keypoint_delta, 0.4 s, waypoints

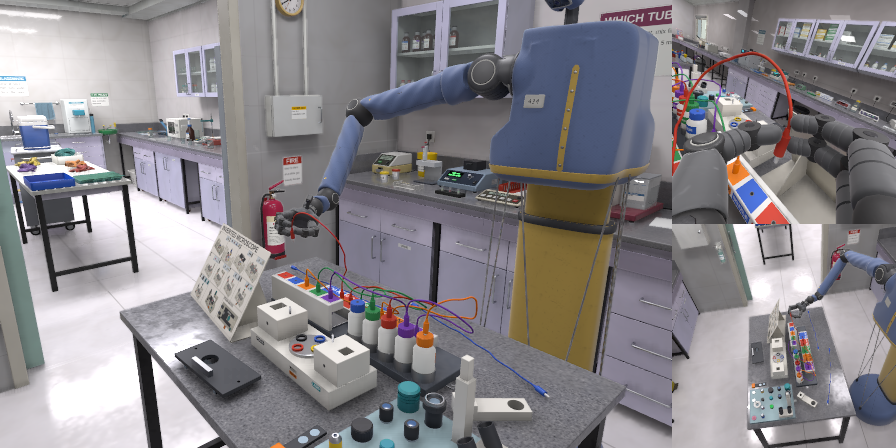R -142 422 1422, -21 5 -98, -95 -24 19, 6, tips 0 -14 157, 15 17 159, -15 13 160. Base. Camera 690, 0 27 96, 100 1 0

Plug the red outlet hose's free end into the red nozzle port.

R496572517444500513458502518t500505498i500498499m500495497 B500500500
